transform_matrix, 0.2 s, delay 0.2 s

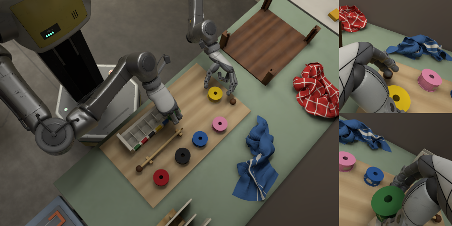R 595 95 130, 12 6 -99, 97 -22 10, 53, tips 12 14 134, 26 84 136, 7 82 135, -11 46 60. L 637 318 70, 38 -66 -65, -87 -49 0, 77, tips 11 -5 134, 26 -98 135, 7 -97 135, -11 -43 72. Base. Camera 849 -164 1093, -25 24 -94, 69 72 0
right matrix: 0.208 0.971 0.117 0.595 0.974 -0.216 0.062 0.095 0.086 0.101 -0.991 0.130; gripper: 0.053; thumb: 0.012 0.014 0.134; index: 0.026 0.084 0.136; middle: 0.007 0.082 0.135; ring: -0.011 0.046 0.060
left matrix: 0.319 -0.869 0.378 0.637 -0.561 -0.495 -0.664 0.318 0.764 0.000 -0.645 0.070; gripper: 0.077; thumb: 0.011 -0.005 0.134; index: 0.026 -0.098 0.135; middle: 0.007 -0.097 0.135; ring: -0.011 -0.043 0.072
base: 0.000 0.000 0.000

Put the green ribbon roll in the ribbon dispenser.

right matrix: 0.163 0.985 0.065 0.574 0.957 -0.142 -0.252 0.023 -0.239 0.103 -0.966 0.144; gripper: 0.038; thumb: 0.013 0.030 0.133; index: 0.024 0.076 0.135; middle: 0.006 0.075 0.133; ring: -0.011 0.046 0.061
left matrix: 0.320 -0.869 0.378 0.637 -0.561 -0.495 -0.664 0.318 0.764 0.000 -0.646 0.070; thumb: 0.011 -0.004 0.134; index: 0.026 -0.098 0.136; ring: -0.011 -0.044 0.071
